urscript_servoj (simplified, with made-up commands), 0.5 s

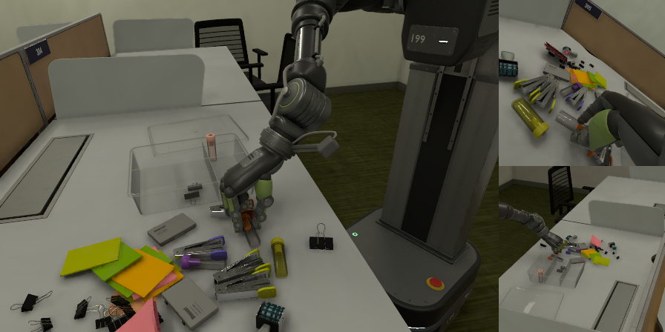R joints 96 1 44 55 -102 -43 99, 655 18 23, 8 14 -99, 92 -40 2, 7, tips 16 34 114, 19 65 113, 6 50 65, -12 46 59, -25 45 54. Torso joints 652. Camera 912 377 381, -52 -70 -49, -79 61 -3
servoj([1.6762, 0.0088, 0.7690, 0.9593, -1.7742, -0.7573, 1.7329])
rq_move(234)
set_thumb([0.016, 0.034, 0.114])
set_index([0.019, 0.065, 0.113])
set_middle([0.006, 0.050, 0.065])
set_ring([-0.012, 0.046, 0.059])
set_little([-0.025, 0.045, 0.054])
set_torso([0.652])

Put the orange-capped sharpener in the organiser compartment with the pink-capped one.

servoj([1.8760, 0.1929, 0.8117, 1.2226, -1.7673, -0.7219, 1.5039])
rq_move(255)
set_thumb([0.017, 0.039, 0.112])
set_index([0.019, 0.063, 0.112])
set_ring([-0.012, 0.046, 0.058])
set_torso([0.653])
